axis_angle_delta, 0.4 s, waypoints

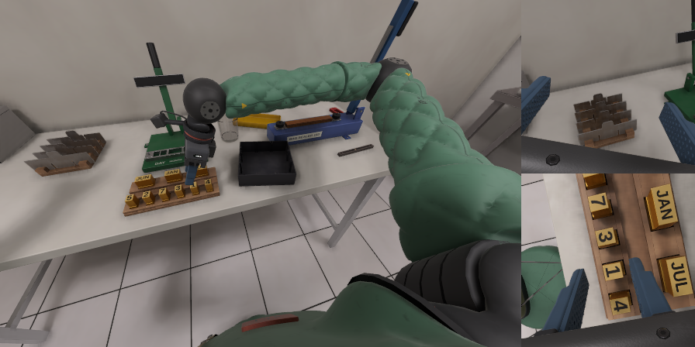R 522 50 89, 1 40 -91, 100 -4 0, 42. L 601 511 308, 94 -28 -18, -32 -90 -30, 110. Base. Camera 137 -24 427, 67 -23 -70, -32 -95 0

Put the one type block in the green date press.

right position: 0.2 0.1 -4.9
left position: 0.0 0.0 0.0; rotation: 0.70 -0.71 -0.02 0.1
base: 0.0 0.0 0.0
